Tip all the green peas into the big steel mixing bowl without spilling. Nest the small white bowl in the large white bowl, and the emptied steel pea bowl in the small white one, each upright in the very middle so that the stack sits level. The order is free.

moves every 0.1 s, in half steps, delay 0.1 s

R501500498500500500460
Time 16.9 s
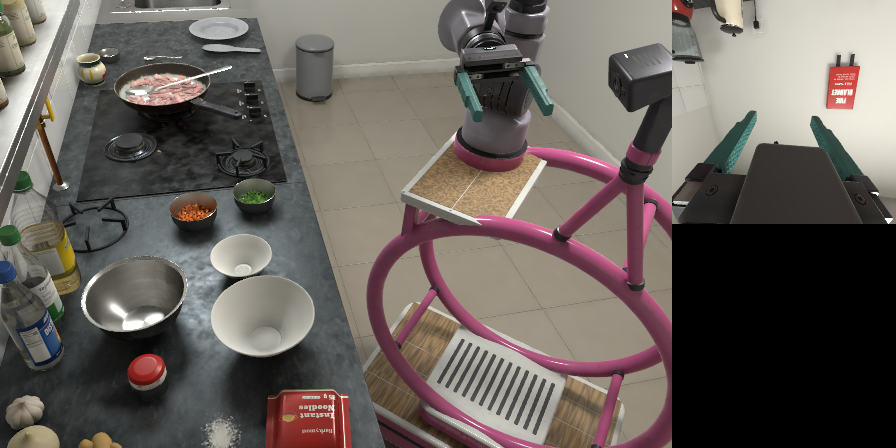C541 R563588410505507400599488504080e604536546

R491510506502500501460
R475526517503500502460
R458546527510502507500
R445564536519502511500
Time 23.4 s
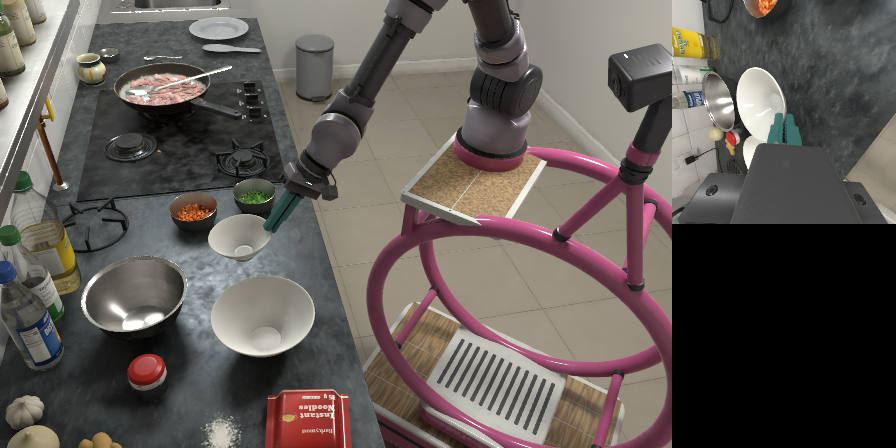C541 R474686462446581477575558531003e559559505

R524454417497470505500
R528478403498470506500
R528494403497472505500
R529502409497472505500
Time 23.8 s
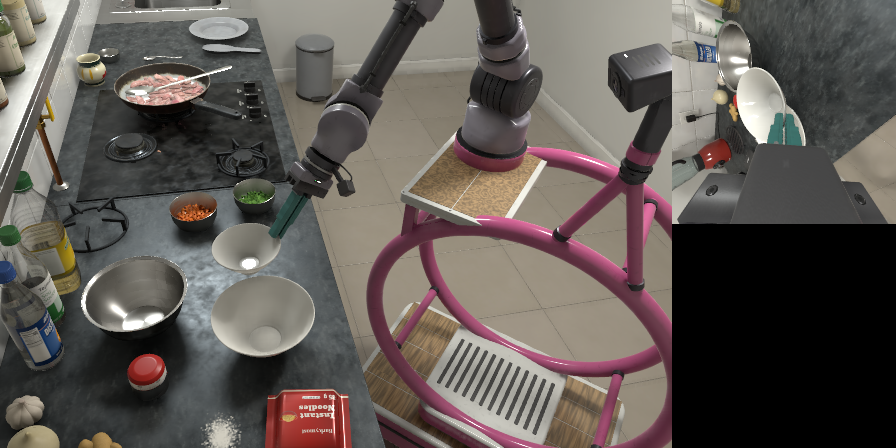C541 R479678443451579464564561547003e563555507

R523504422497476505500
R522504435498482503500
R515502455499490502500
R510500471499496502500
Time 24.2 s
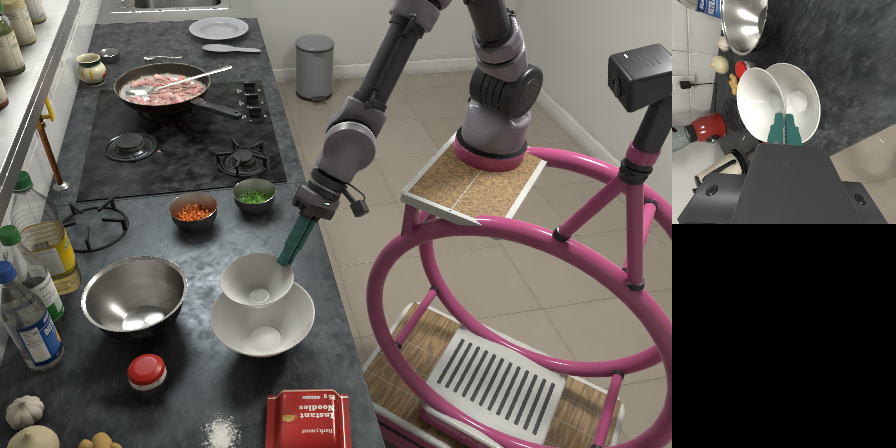C541 R484679429455578456555563555003e558559505

R507500483497498501500
hold
R502496501499500502500
R503496499
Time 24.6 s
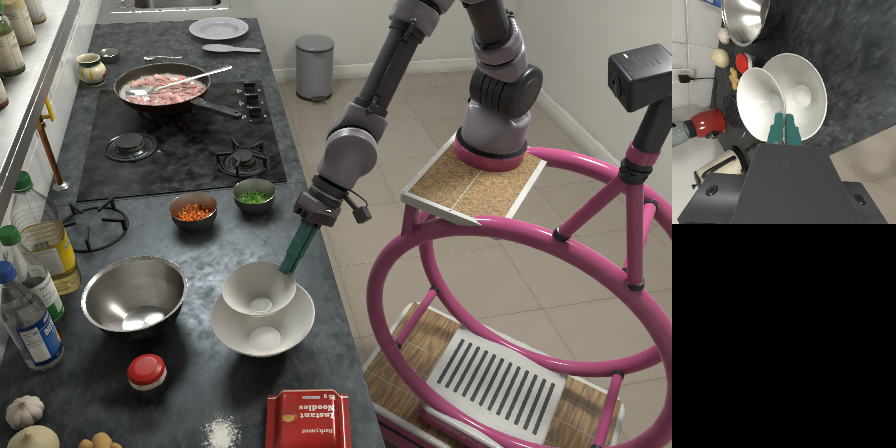C541 R485680425456578455554563556003e558560503

hold
hold
hold
R501520498499500502500
R499548497499498504500
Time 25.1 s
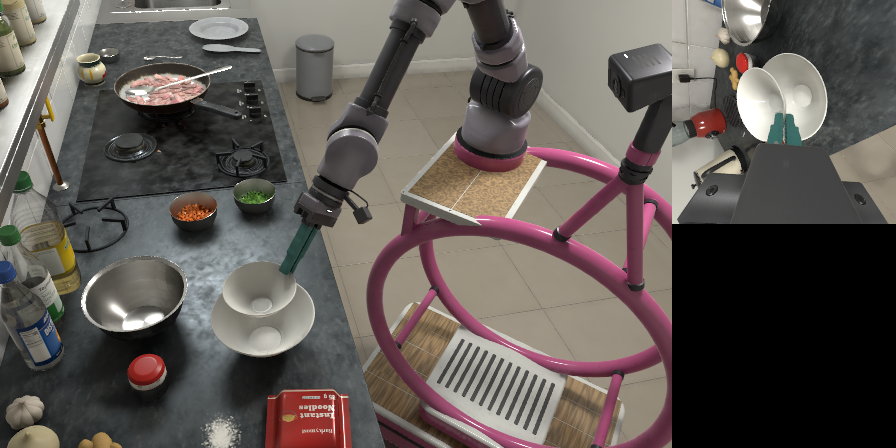C541 R485680425456578455554563556003e558560503

R497568498501498506500
R498572499
R501562498499498502500
R500544500
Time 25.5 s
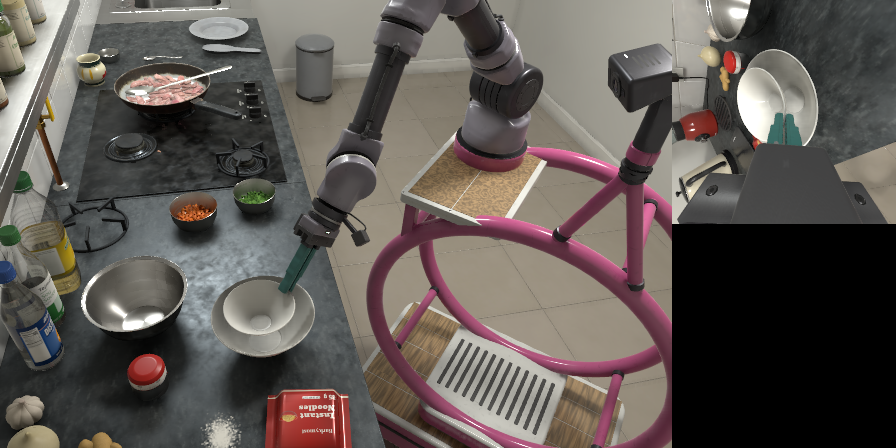C541 R484692424455577455552564557003e547568502

R502524501
R503512499
hold
hold
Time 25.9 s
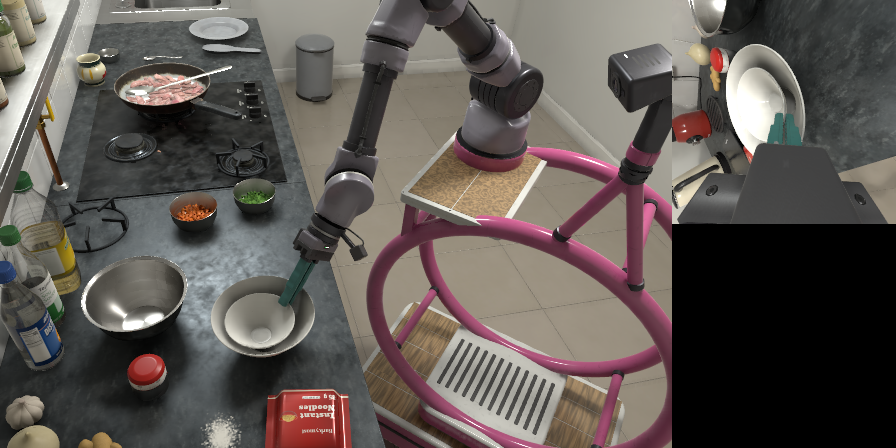C541 R484701424455577454551564557003e541573502

hold
hold
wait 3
R501496498500500500510
R500496500500500500507
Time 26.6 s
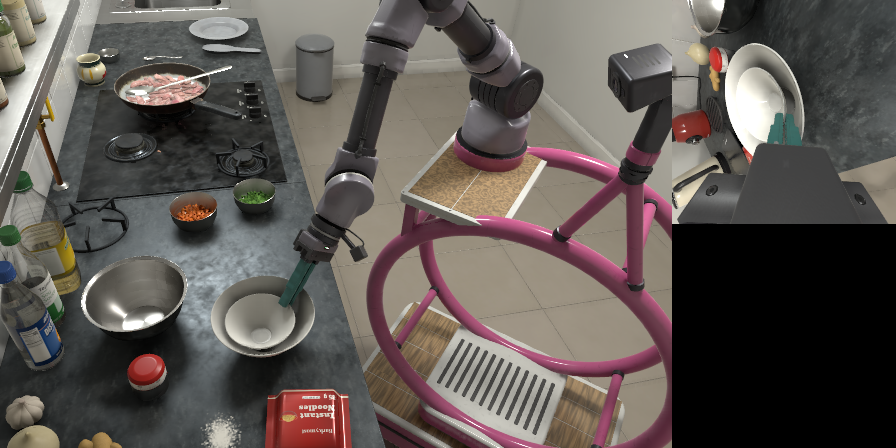C541 R484702424455577454551564557003e541573502

hold
hold
hold
hold
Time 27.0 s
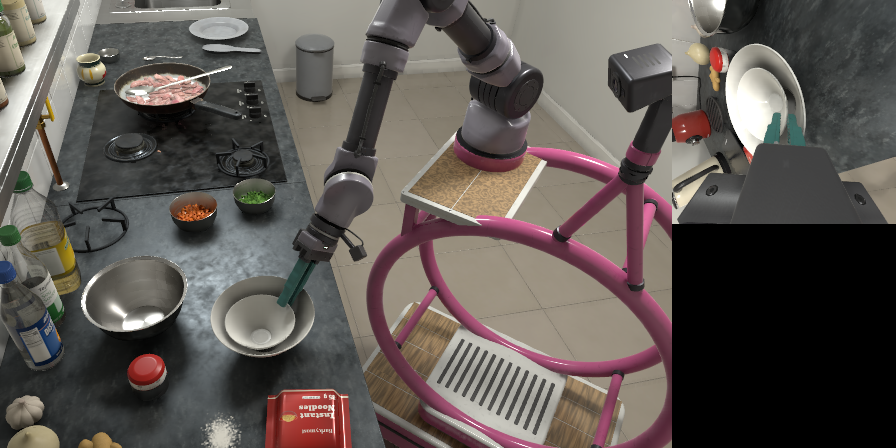C541 R484701424455577454551564557010e541573501

R503502502504500498500
R503504502510500492500
R503504502511500491500
R507500504511500491500
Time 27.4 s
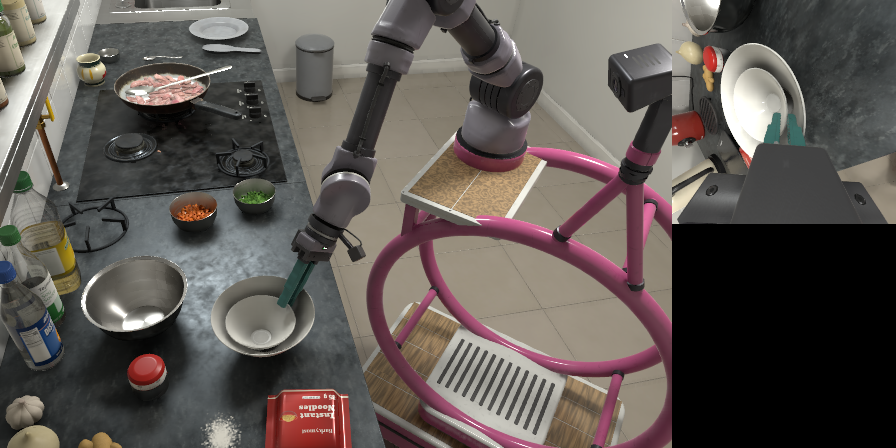C541 R484702424458581458554559560010e544573498

R508494506511500488500
R510486507509500489500
R512474511510500492500
R517462514510500492500
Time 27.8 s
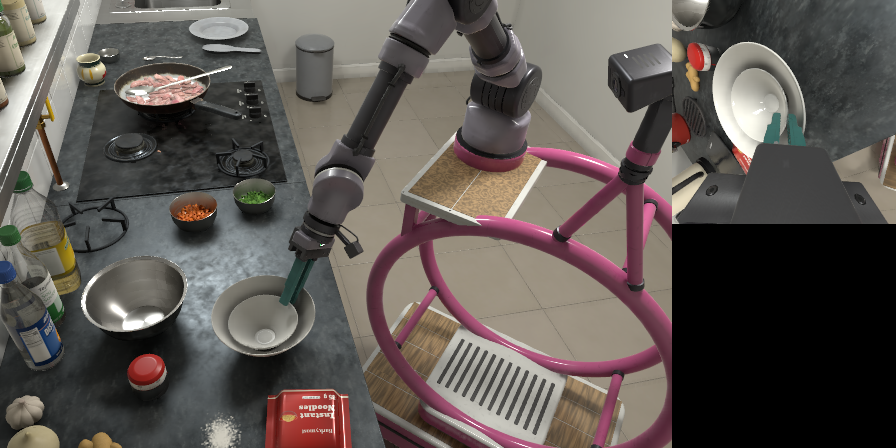C541 R486701425465587465558550565010e554571490

R517452525508500496500
R512448547507498500500
R502458566511492505500
R488476579518484509500
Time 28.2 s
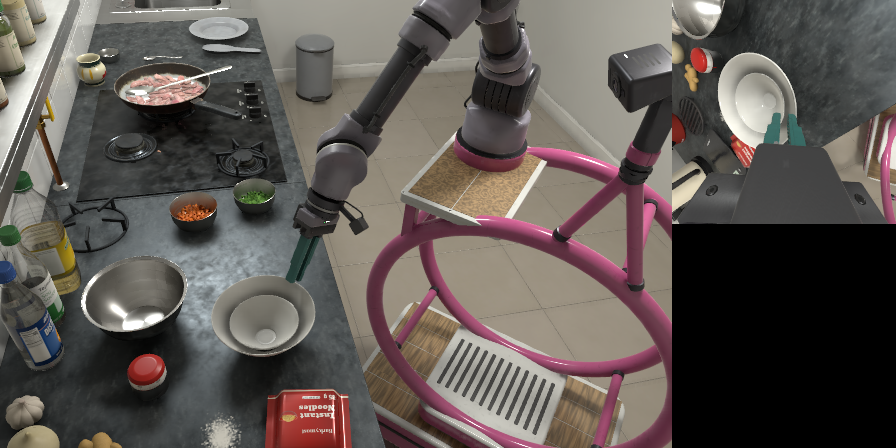C541 R488691433467589469558544568010e565565489

R478490587524480511500
R476496590526480512500
R477498588526480512500
R475496589526480512500
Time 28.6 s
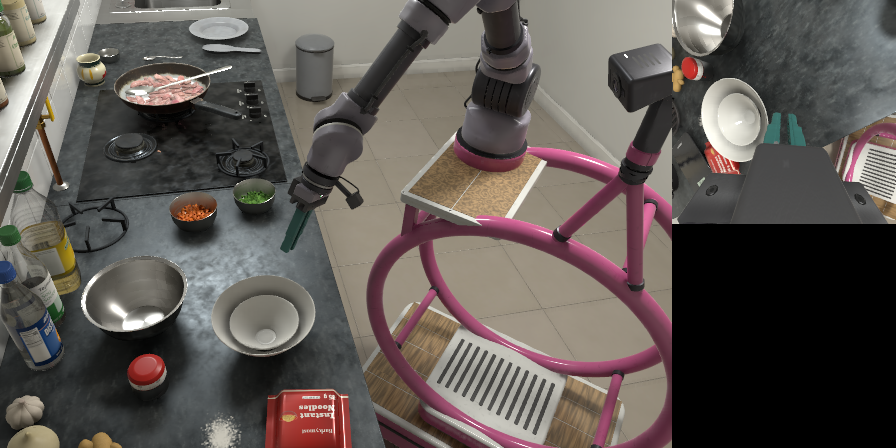C541 R483689452463591480543536583010e567561494

R473496588526480512500
R473496588526478515500
R475496589526478515500
R475494589526480512500
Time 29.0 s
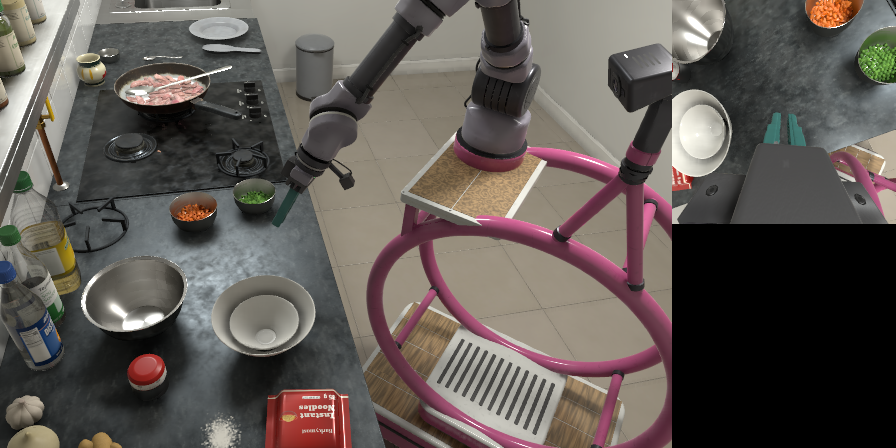C541 R477688471456589490525522594010e567559497

R476494587526480512500
R474496586526480512500
R473496583524480514500
R476496580524480514500
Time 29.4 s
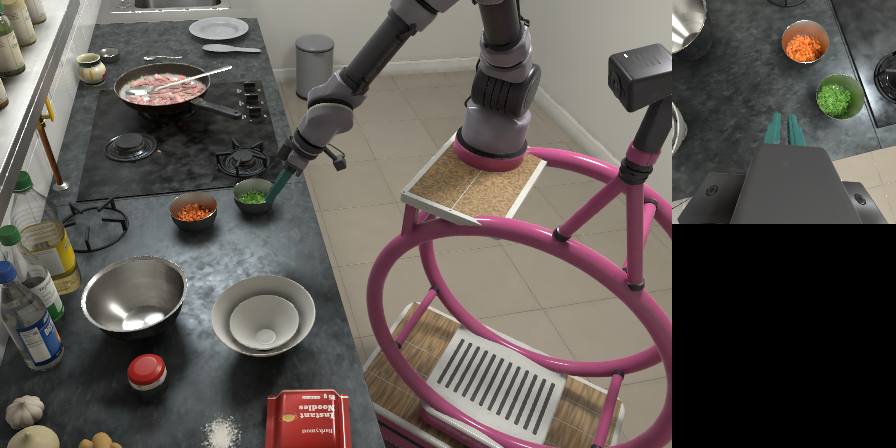C541 R471688488450587499511508599010e566558499

R478500569519484511500
R478510555514490507500
R485516538509494504500
R491516518505496503500
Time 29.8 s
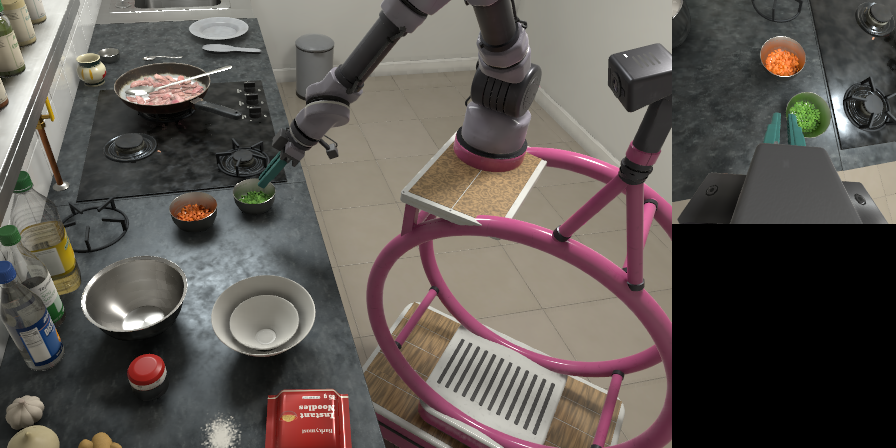C541 R466689503443582504498494600010e562560500

R496512507
R499506502
hold
hold
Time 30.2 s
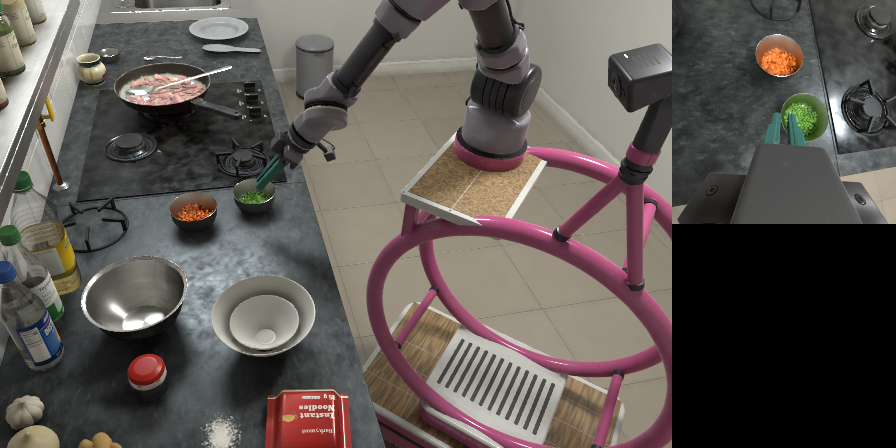C541 R464692506442581505496491600010e559562499

hold
R494518501500500500514
R487540501501502498500
R483554503
R482556502
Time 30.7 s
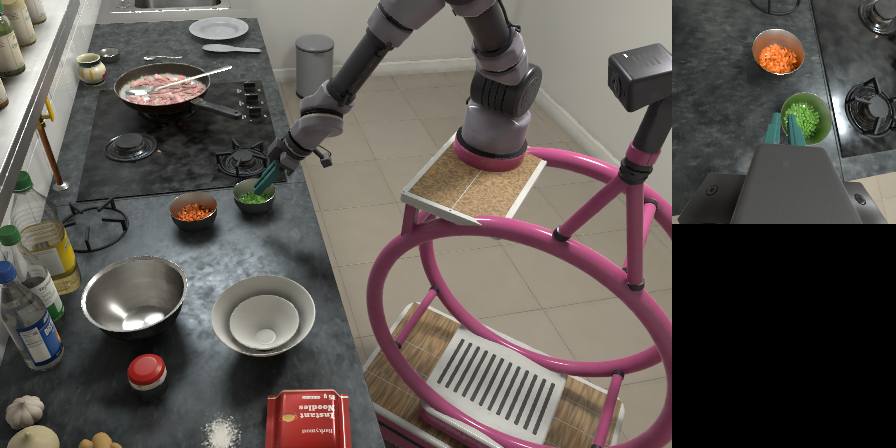C541 R462698506442582506497491600010e555565497

R485546504
R490532501
R494518501
R497510501
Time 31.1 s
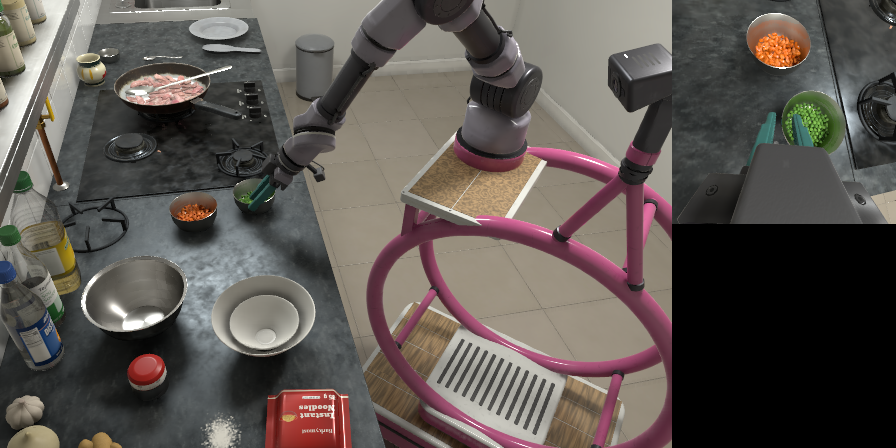C541 R459707506442582506497491600024e547573495

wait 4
R503498499500500500476
hold
hold
R502498501
hold
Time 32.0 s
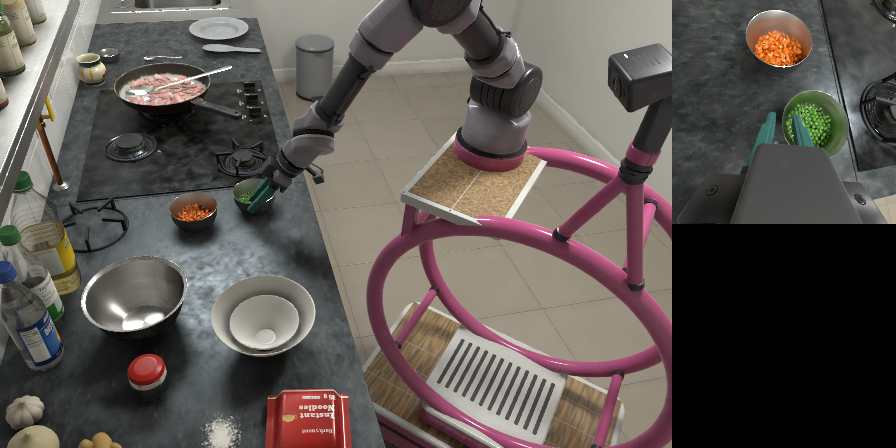C541 R458708506442582506497491600024e546574495

hold
R502496501
R503486499
R503470499
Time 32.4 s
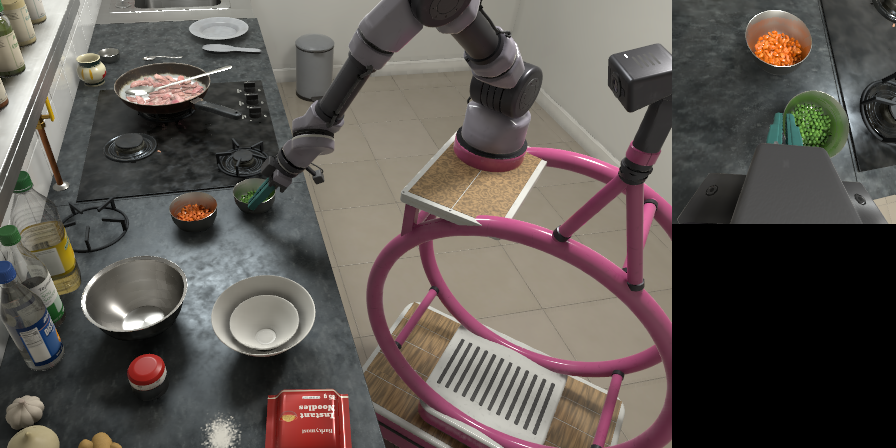C541 R458708507443582506497491600005e546574495

R501444498500500500500
R499420497498500499500
R497408486497502498500
R493406471492506497500
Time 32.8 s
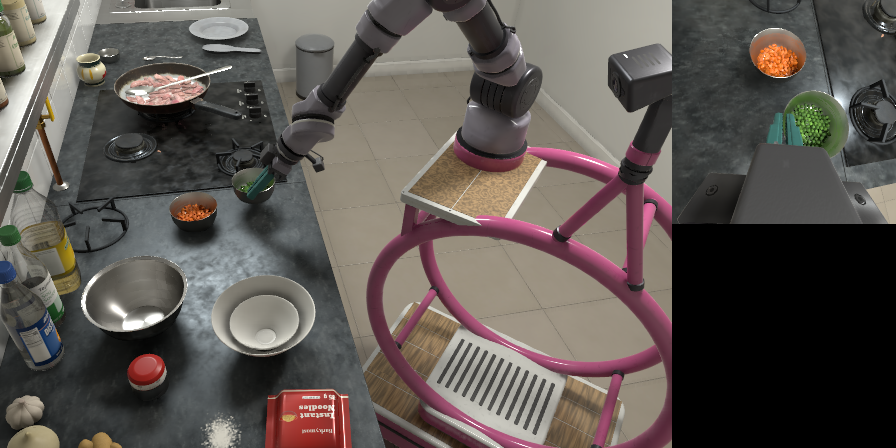C541 R458697506443582505497492600005e552566499

R484418444489506498500
R478438425489506498500
R473460410491508496500
R470474404491508496500
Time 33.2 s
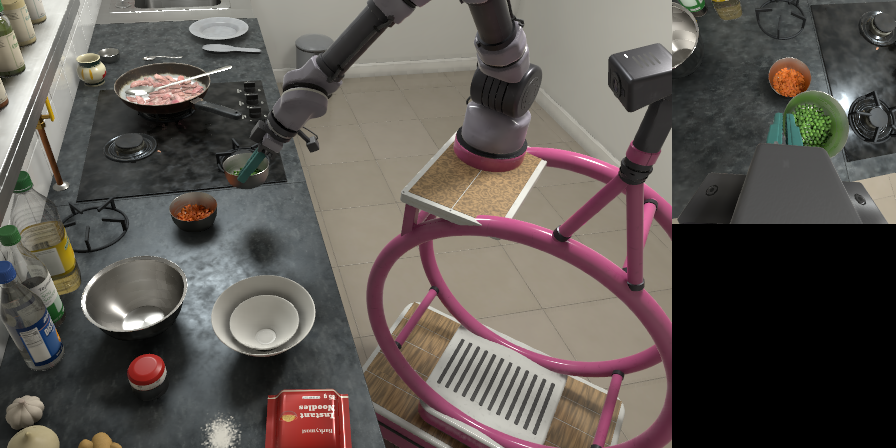C541 R456682497445583502501498600005e559560502

R470482401489506498500
R470484401489506498500
R470484401489506498500
R472484402489506498500
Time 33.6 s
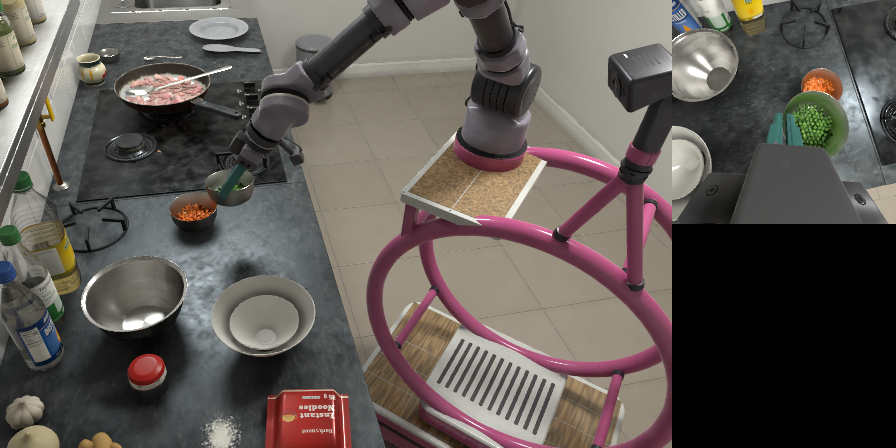C541 R448676474448585499508506600005e558566494

R472484402489506498500
R470486401489506498500
R469488402488508497500
R469492402488508497500
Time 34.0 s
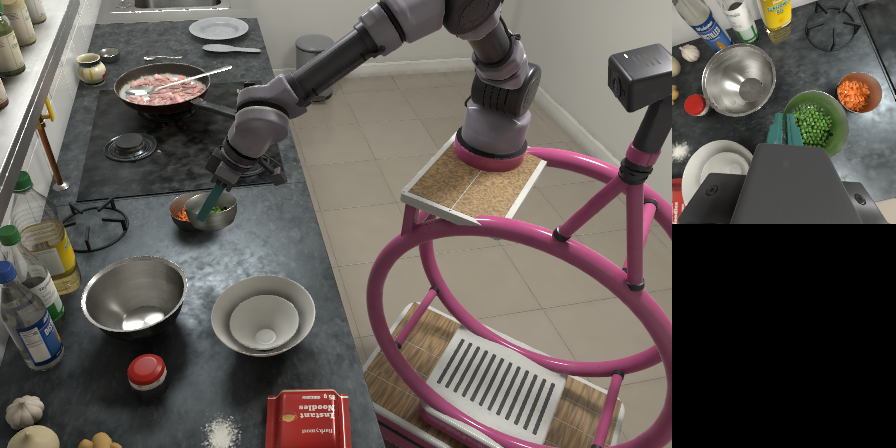C541 R442674451450586494513514598005e555575485

R472496402489506498500
R472498402489506498500
R472500405489506498500
R472504412491504499500
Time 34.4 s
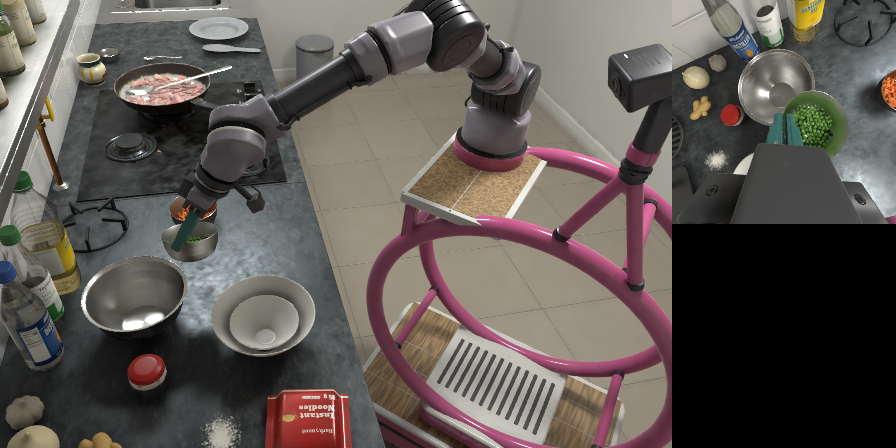C541 R436673432452587491518520596005e548588478

R478502428496502499500
R486498452497500501500
R494496477
R500496493
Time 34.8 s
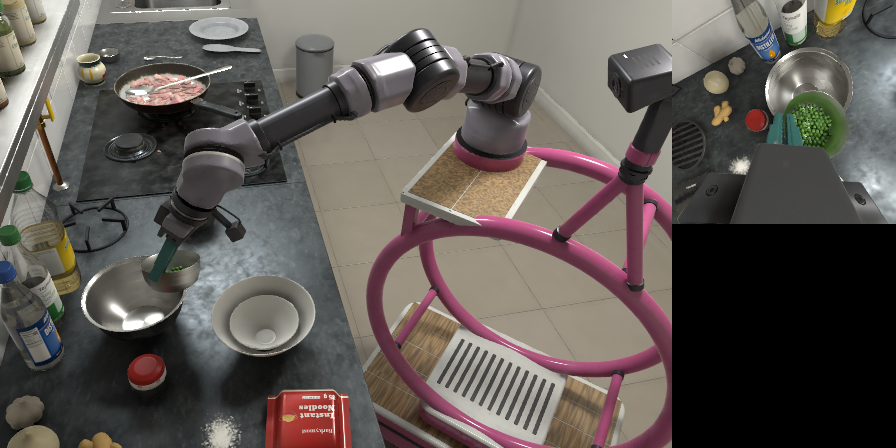C541 R430675414453588488522525595005e541604474

hold
hold
hold
hold
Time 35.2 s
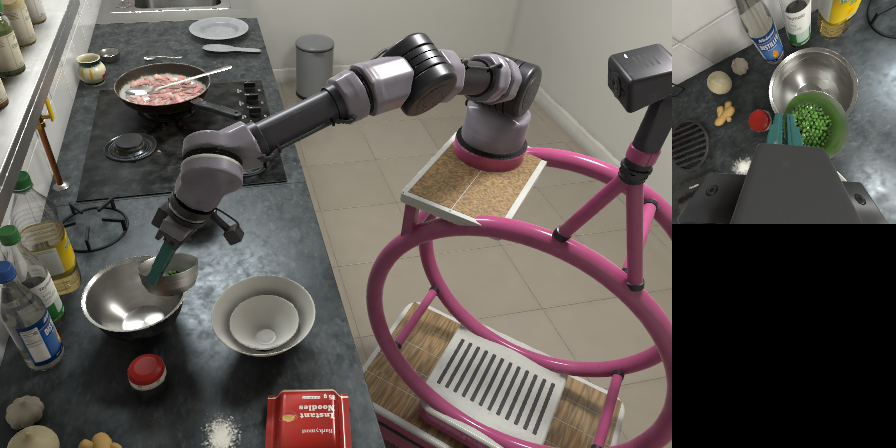C541 R429675413453587487521525594005e540605473

R503496502
hold
R503494502
hold
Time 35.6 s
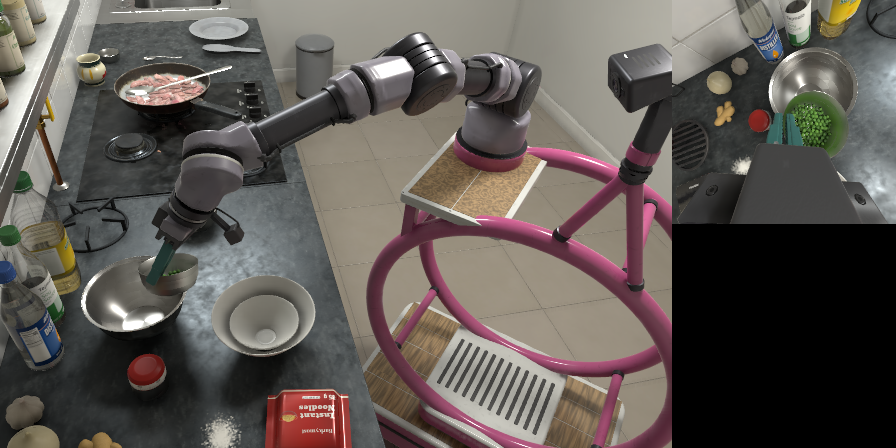C541 R430675413453587487521525594005e540605473

R503496502
hold
R500494500496500499500
R494488498488500497500
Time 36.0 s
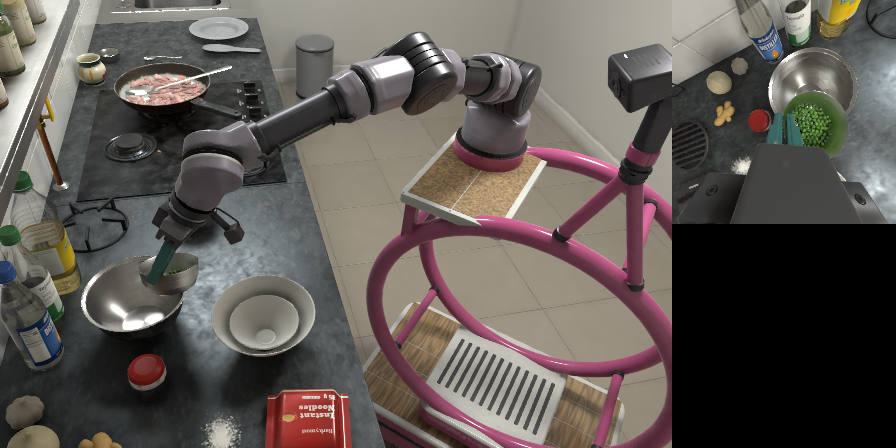C541 R430675413453587487521525594005e541605473

R486486500479500496500
R478482500470500494500
R475482498465498491500
R474482499462498492500
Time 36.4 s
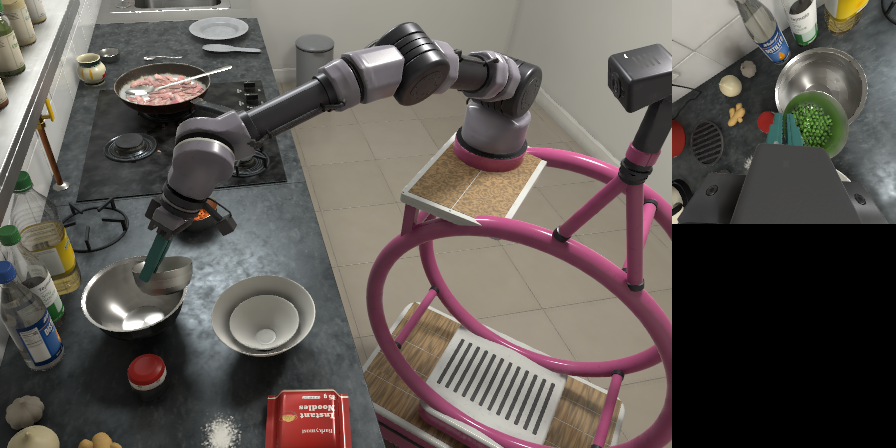C541 R426673413456586474522538590005e536602479

R472484503464500493500
R475484505464500493500
R478492507462498492500
R482496509462500492500
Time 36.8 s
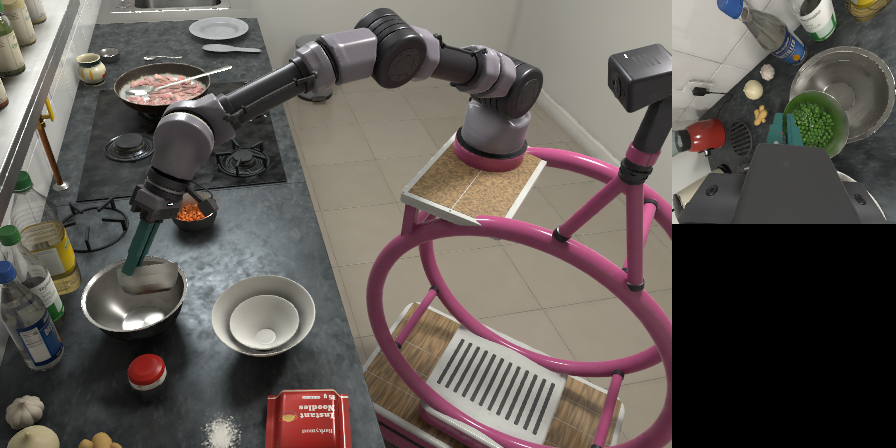C541 R420670412461579452525559576005e527600491

R485500512464500493500
R491502513464500493500
R494502516464500493500
R497502515467498492500
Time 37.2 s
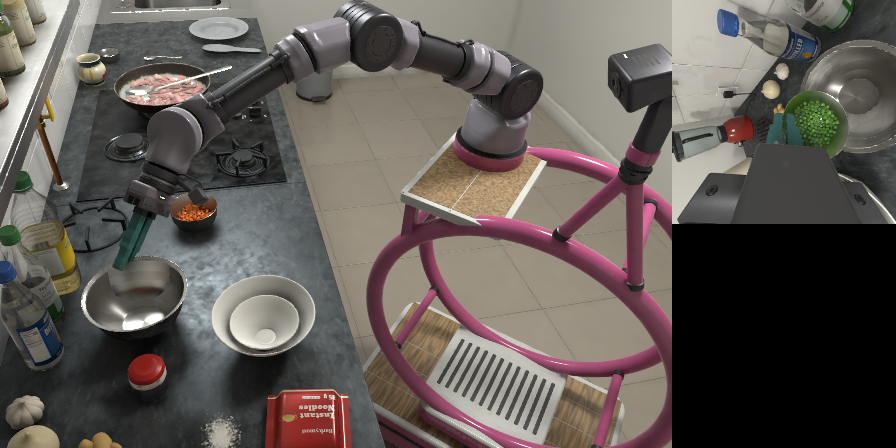C541 R416671415466565432530576557005e518601505

R497504515468498493500
R496502514470500494500
R493502514470500494500
R493498514470500494500
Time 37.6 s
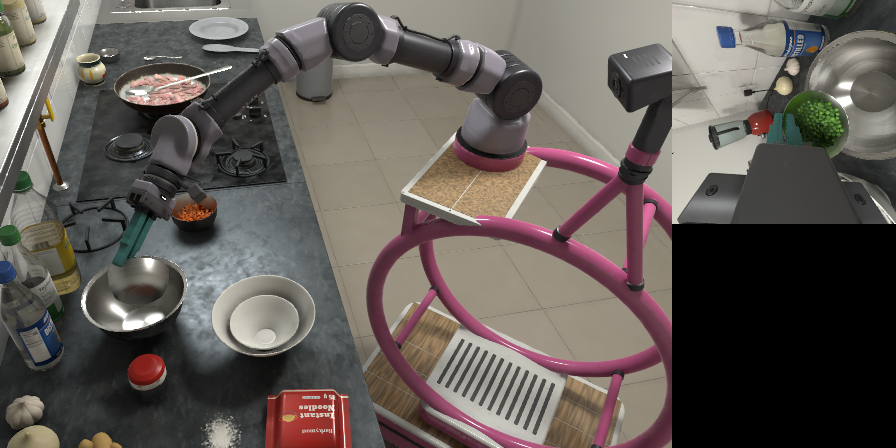C541 R414672418469548418534586538005e510606520

R491496518471500493500
R489492517473500494500
R489492519472500496500
R492492519470500494500
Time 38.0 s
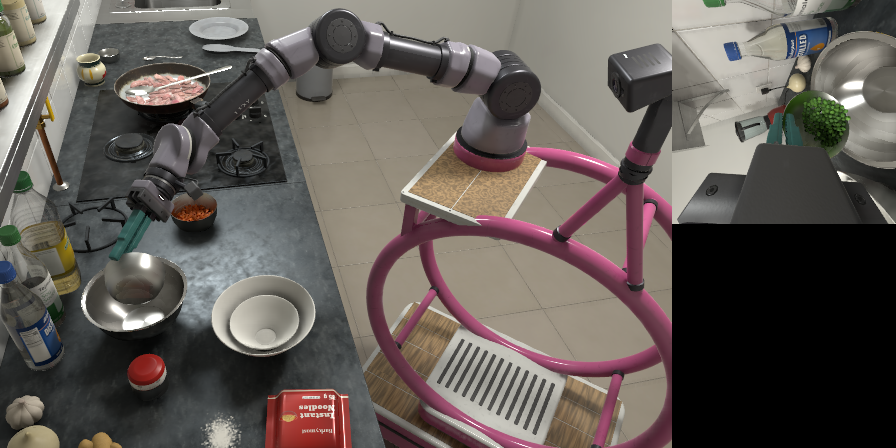C541 R412672421470533410538590521005e504615531

R496490521470500494500
R497490519473500494500
R497490522473500494500
R499492523470498494500e492544523
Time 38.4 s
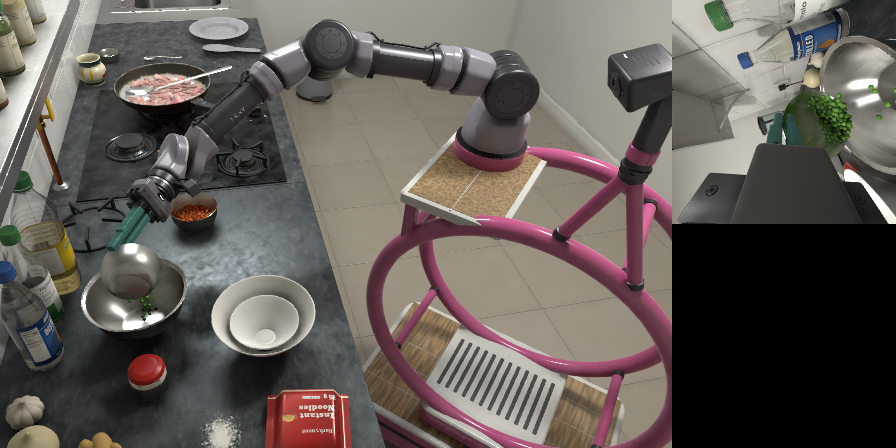C541 R410671425471513405543590499004e500625539

R499492523470500494500e492546519
R498494521473500494500e492548519
R498496518476500496500
R499498512482500498500
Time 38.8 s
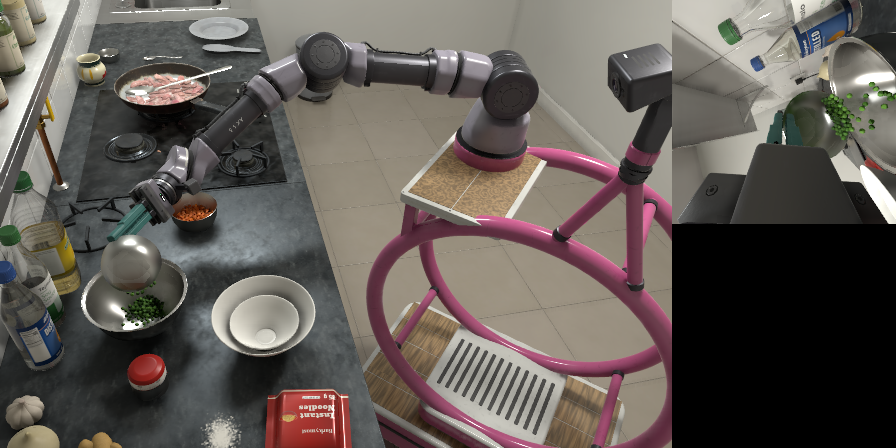C541 R409670430472494404547586481004e499635544

R502498508489500498500
hold
hold
hold
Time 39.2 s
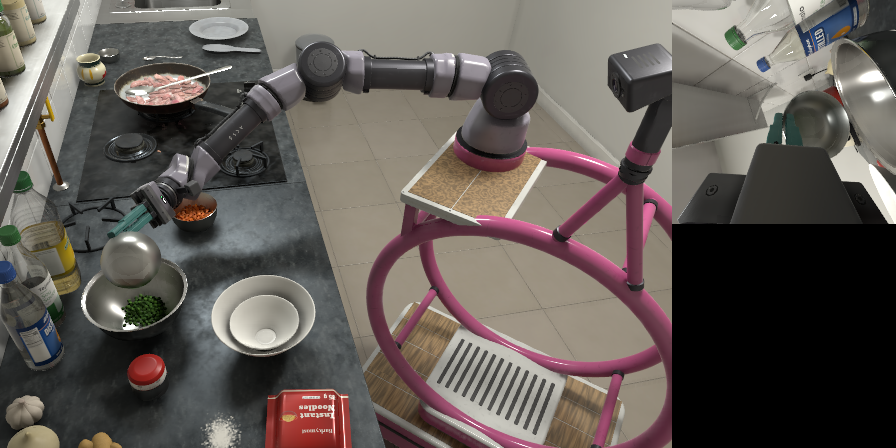C541 R408670432471486405549583473004e498640546

hold
hold
R504498498
R505498496
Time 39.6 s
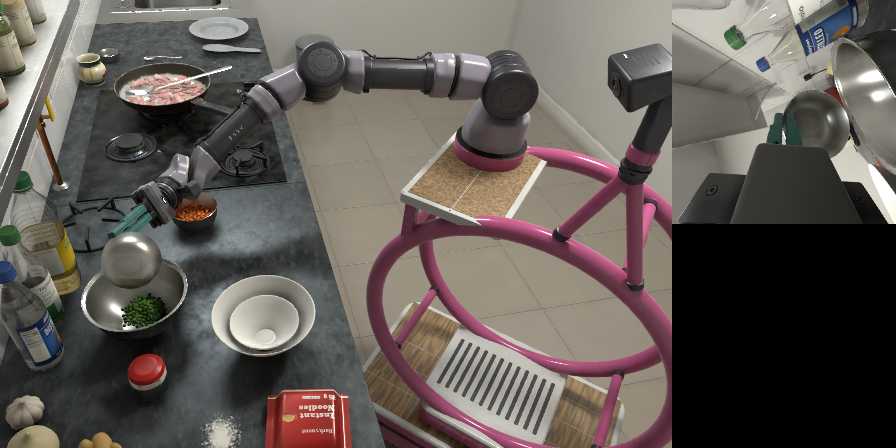C541 R408670432471486405549583473004e498640545

hold
R503496499
hold
R506496499
